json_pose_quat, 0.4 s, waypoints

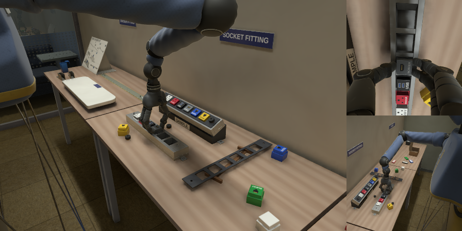R 611 -85 847, -1 1 -100, -100 3 1, 36, tips 0 -30 177, 15 29 178, -15 29 178. Base. Camera 92 -992 1396, 51 75 -43, 82 -58 -4
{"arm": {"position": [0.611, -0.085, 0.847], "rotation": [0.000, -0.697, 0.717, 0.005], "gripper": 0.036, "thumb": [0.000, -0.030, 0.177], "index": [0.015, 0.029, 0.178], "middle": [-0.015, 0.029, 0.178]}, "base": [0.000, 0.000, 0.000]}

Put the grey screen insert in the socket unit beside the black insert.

{"arm": {"gripper": 0.047, "thumb": [0.000, -0.036, 0.176], "index": [0.015, 0.036, 0.178], "middle": [-0.015, 0.036, 0.178]}}
